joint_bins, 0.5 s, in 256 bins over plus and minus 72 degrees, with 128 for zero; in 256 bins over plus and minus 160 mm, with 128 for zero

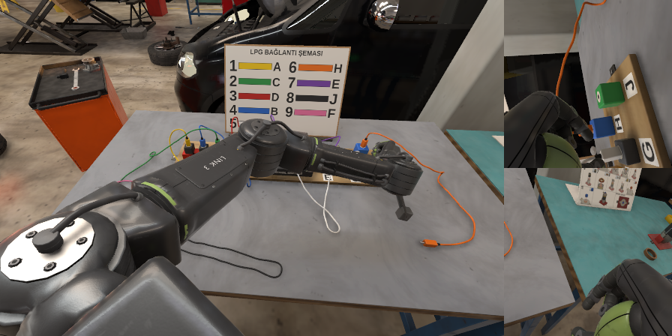R joints 103 81 -92 106 79 -64 41, 494 -396 1036, 3 17 -98, 98 -17 0, 12, tips 15 28 124, 15 66 125, 6 44 74, -10 40 66, -21 39 60. L joints 78 9 -96 65 18 -72 34, 685 94 901, 37 68 -63, -90 43 -7, 12, tips 15 -28 124, 15 -67 125, 6 -44 72, -10 -41 65, -22 -39 58. Torso joints 404. Base. Head 39 45. Camera 87 49 1375, 55 44 -71, 63 -78 0

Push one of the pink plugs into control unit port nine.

128 128 128 128 128 128 128 31 128 128 128 128 128 128 128 128 128 128 128 128 128 128 128 136 130 137 136 137 118 120 32 128 128 128 128 128 128 128 128 128 128 129 128 129 128 129 128 128 128 128 128 128
